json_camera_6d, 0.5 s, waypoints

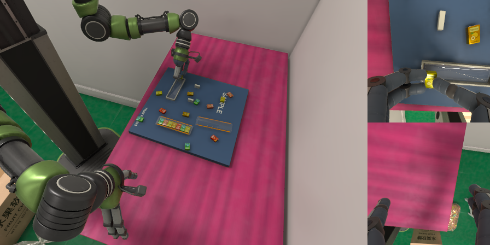R -146 207 542, 13 61 79, -8 80 -60, 126, tips 0 -75 146, 12 74 147, -12 74 147. L -15 -213 964, -4 57 82, -35 76 -55, 8, tips 0 14 129, 12 -11 131, -12 -11 131. Base. Camera 716, 4 -57 -82
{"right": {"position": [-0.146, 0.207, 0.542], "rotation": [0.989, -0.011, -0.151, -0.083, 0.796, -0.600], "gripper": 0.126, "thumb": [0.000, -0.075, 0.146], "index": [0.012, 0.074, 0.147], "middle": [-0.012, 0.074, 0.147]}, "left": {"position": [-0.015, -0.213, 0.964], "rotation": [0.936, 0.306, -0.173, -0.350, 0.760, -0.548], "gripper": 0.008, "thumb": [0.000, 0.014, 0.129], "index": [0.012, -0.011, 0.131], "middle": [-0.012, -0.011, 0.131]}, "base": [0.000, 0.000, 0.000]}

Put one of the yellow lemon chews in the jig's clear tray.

{"right": {"position": [-0.146, 0.207, 0.542], "rotation": [0.988, -0.011, -0.151, -0.083, 0.795, -0.600], "gripper": 0.126, "thumb": [0.000, -0.075, 0.146], "index": [0.012, 0.074, 0.147], "middle": [-0.012, 0.074, 0.147]}, "left": {"position": [-0.012, -0.202, 0.977], "rotation": [0.936, 0.306, -0.172, -0.350, 0.760, -0.548], "gripper": 0.000, "thumb": [0.000, 0.008, 0.126], "index": [0.012, -0.007, 0.128], "middle": [-0.012, -0.008, 0.130]}, "base": [0.000, 0.000, 0.000]}
